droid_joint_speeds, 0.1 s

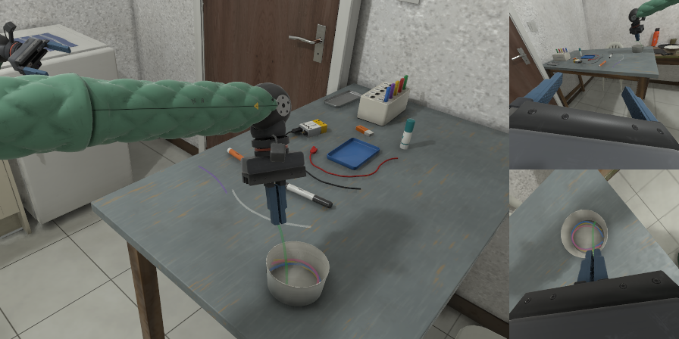R joints -55 126 31 59 99 -87 -65, 805 -863 132, -22 -38 -90, -86 51 0, 3. L joints 40 17 -16 103 81 -60 127, 870 49 195, 40 -91 -7, -86 -35 -36, 110. Torso joints 561. Camera 292 -1208 636, 66 52 -54, 64 -77 4

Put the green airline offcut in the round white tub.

[-0.01, -0.20, 0.05, 0.07, -0.11, 0.39, -0.53, 1.00, 0.00, 0.00, 0.00, 0.00, 0.00, 0.00, 0.00, 0.00, 0.000]
